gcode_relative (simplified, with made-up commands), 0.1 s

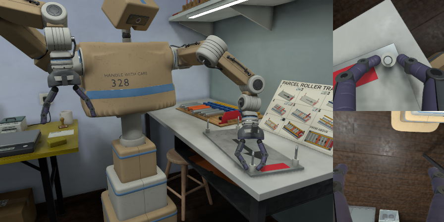R 270 -277 245, 0 0 -100, 0 100 0, 126, tips 0 -74 146, 0 74 147. L 495 292 28, 40 -27 -88, -55 -84 1, 25, tips 0 21 146, 0 -20 146. Base. Camera 1034 -293 428, -88 41 -24, 43 90 -3

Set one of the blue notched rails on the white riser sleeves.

T2 G91 G1 X0.2 Y0.0 Z0.8 A0.0 B0.0 C0.0 S28.2
T2 M100 (thumb) 0.0 1.0 0.0
